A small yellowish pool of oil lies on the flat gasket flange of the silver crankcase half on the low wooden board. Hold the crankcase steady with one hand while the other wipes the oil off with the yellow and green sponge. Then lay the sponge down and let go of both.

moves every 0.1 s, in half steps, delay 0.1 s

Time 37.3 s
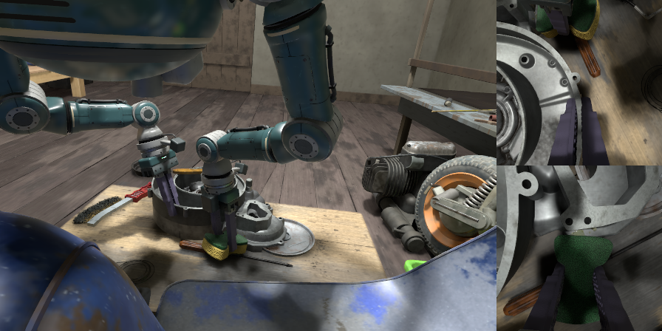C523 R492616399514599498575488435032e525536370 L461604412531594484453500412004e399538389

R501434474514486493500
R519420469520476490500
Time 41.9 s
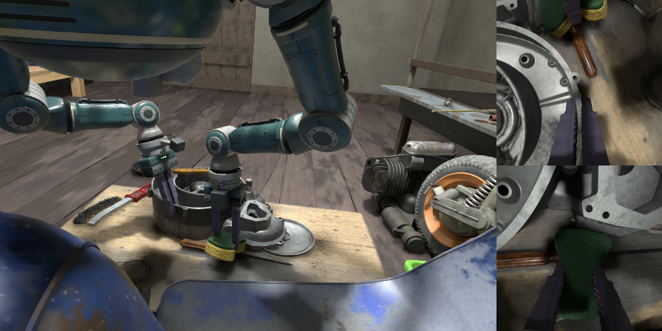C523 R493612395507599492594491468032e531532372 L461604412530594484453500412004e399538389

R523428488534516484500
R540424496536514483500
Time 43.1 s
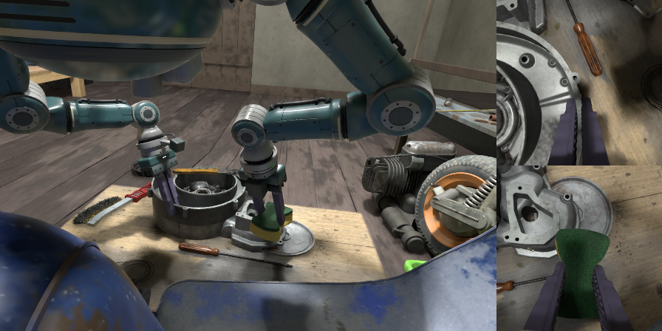C523 R516594394524593528589490455032e550520358 L461604412531594484453500412004e399538389

hold
R488500487498502502500
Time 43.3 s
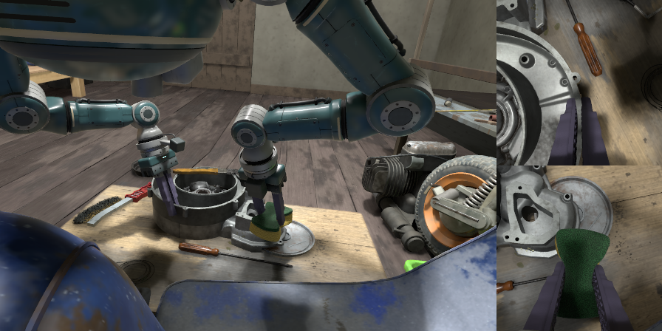C523 R516594394525593528589490455032e550520358 L461604412531594484453500412004e399538389

R473502474495504503500
R447512461489506506500
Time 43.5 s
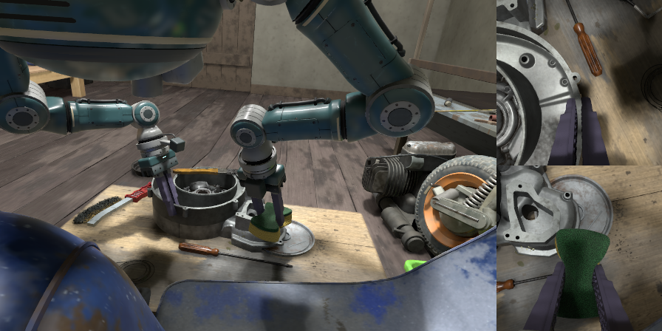C523 R515594393524593527589490455032e550520358 L461604412531594484453500412004e399538389

R425522458484506509500
R413536476477504512500
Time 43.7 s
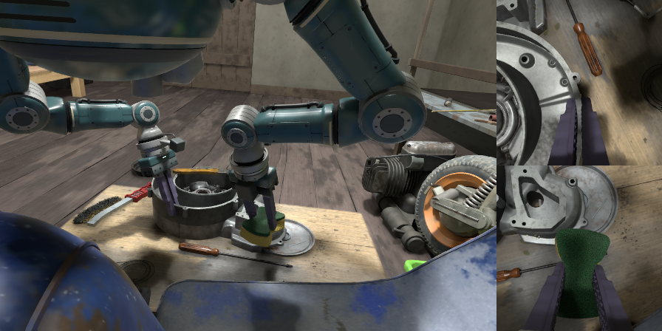C523 R510595389523595523588490453032e548523357 L461604412530594484453500412004e399538389

R414548501475500513500
R434560525469494514500
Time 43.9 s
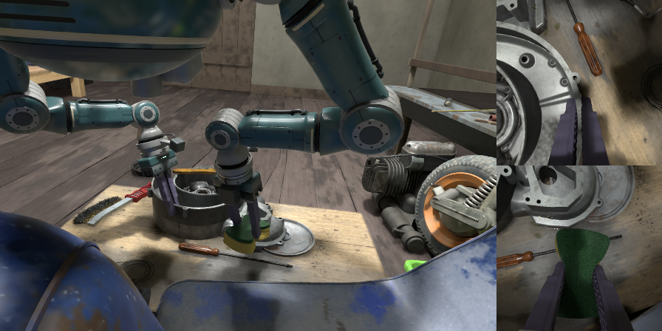C523 R502599387520597515588490453032e543528359 L461604412530594484453500412004e399538389

R456566536465486513500
R479560534465484509500
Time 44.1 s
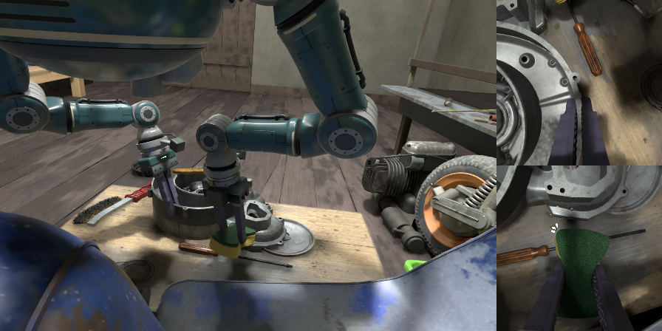C523 R496605389516599505589488456032e537531363 L461604412530594484453500412004e399538389

R492552527473486505500
R500540512483492503500
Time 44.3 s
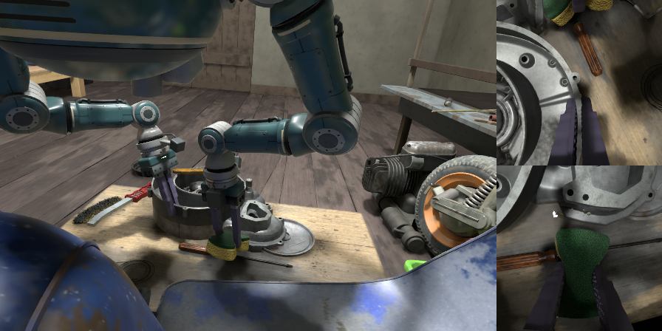C523 R494611393513599495592486463032e533533369 L461604412530594484453500412004e399538389

R501530504494496501500
R500516498
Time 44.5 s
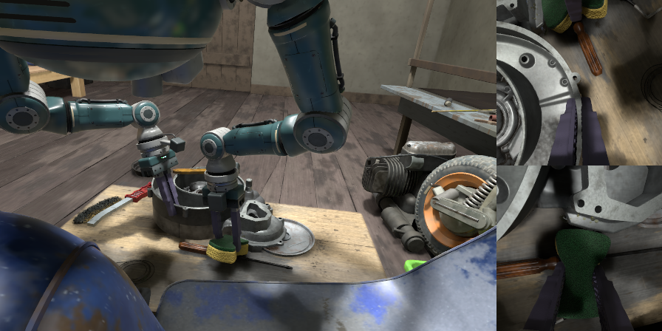C523 R494614394512599490593485466032e530533372 L461604412530594484453500412004e399538389

hold
hold
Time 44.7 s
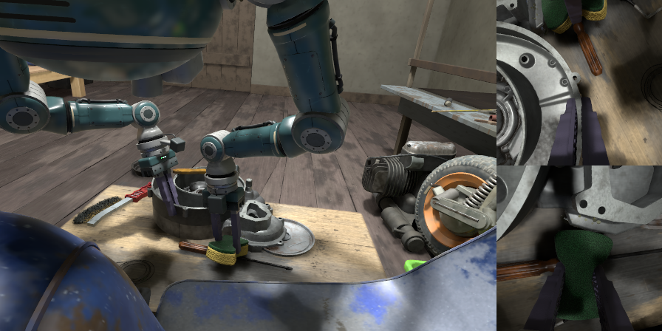C523 R494615394513599490593485466032e529533372 L461604412530594484453500412004e399538389

R498504491498500500500
R497500487
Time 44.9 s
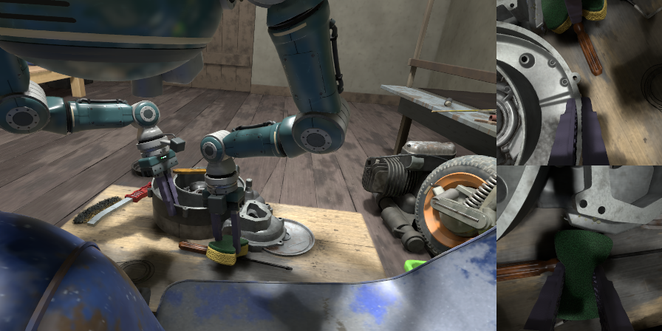C523 R494615394512599490593485466032e529533372 L461604412530594484453500412004e399538389

R495484485506504499500
R500464490518508500500
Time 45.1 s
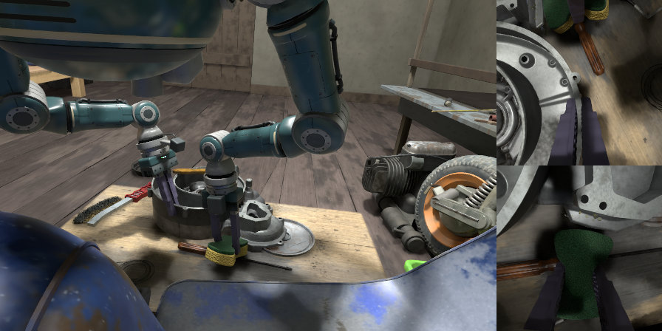C523 R493615393513599490593485466032e529534372 L461604412530594484453500412004e399538389

R509442496529510498500e537490460
R520428502534512495500
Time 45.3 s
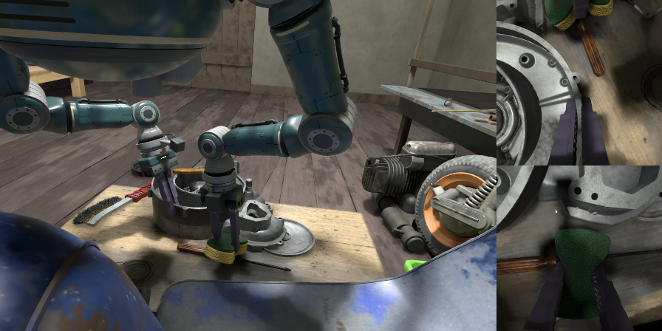C523 R493611392512599496592487463032e531533370 L461604412530594484453500412004e399538389

R536420505537510489500
R553424509536508485500
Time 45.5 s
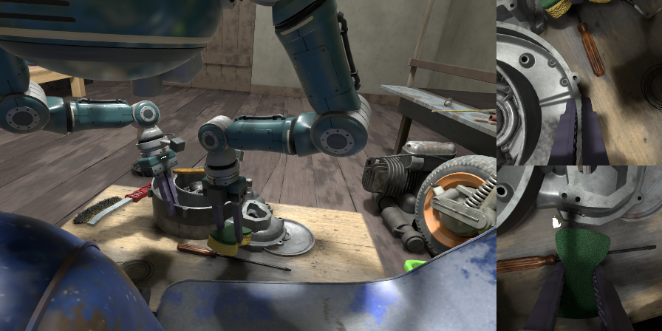C523 R495604392514599507590490458032e535532366 L461604412530594484453500412004e399538389

R574446507530504484500
R584468507521502486500
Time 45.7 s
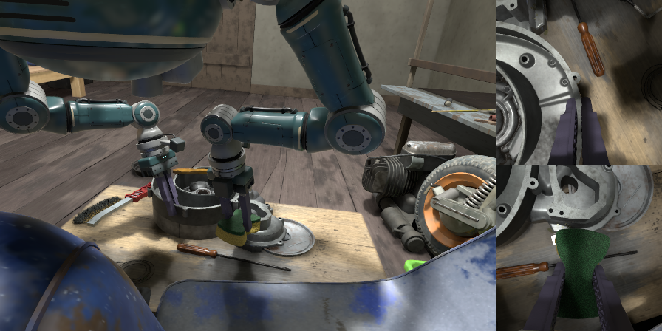C523 R499598393518597516589491456032e539530363 L461604412530594484453500412004e399538389

R583486503514500491500
R567494501509498496500
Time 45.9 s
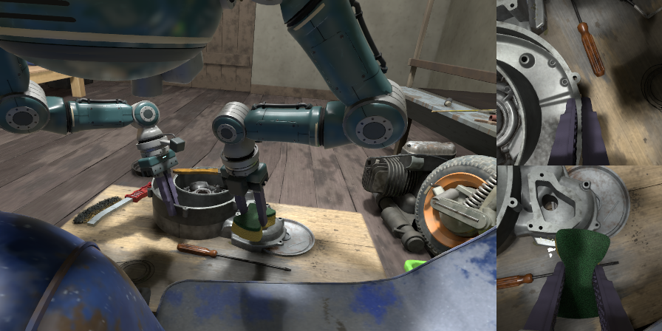C523 R509594394523594524588490454032e544526360 L461604412531594484453500412004e399538389

R541498500
R516500501500498498500
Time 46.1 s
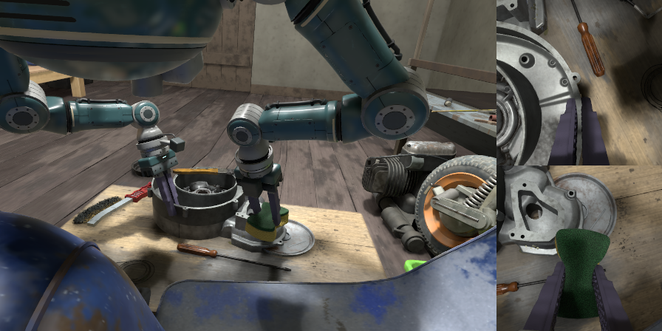C523 R515594394524593527588491454032e549521358 L461604412531594484453500412004e399538389

hold
hold
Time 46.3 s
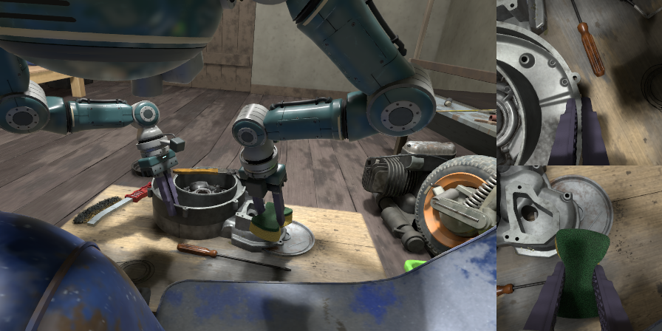C523 R516594394524593527589490455032e550520357 L461604412530594484453500412004e399538389

hold
R513502505
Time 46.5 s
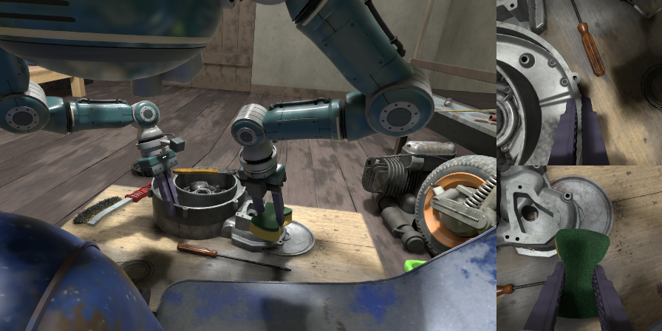C523 R516594394524593527589490455032e550520357 L461604412530594484453500412004e399538389

R528506514502500500500
R554510527
